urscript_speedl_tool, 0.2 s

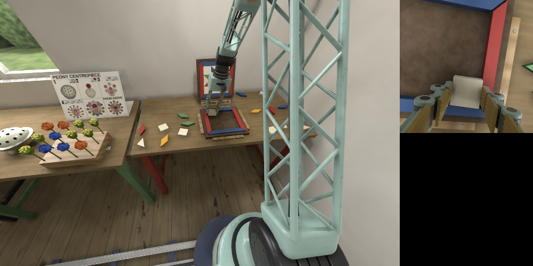R 89 585 746, -12 99 -2, -98 -12 -13, 54. Base. Camera 652, 0 75 67, 100 0 0

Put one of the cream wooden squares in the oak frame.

speedl(in_tool([-0.004, -0.003, 0.048, 0.00, 0.00, 0.00]), a=5)
rq_move(191)
set_base([0.000, 0.000, 0.00])
